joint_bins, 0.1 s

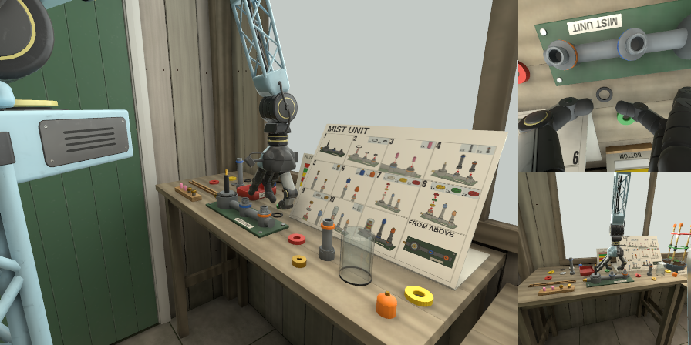R joints 26 45 -7 117 15 18 -87, 541 -290 36, -1 0 -100, 74 67 0, 35, tips 0 -30 158, 30 122 159, 0 28 160, -30 125 157. Torso joints 544. Camera -216 -460 312, 93 28 -23, 28 -96 -1

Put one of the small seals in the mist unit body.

129 130 129 128 128 126 128 58 128 128 128 128 128 128 128 128 128 128 128 128 128
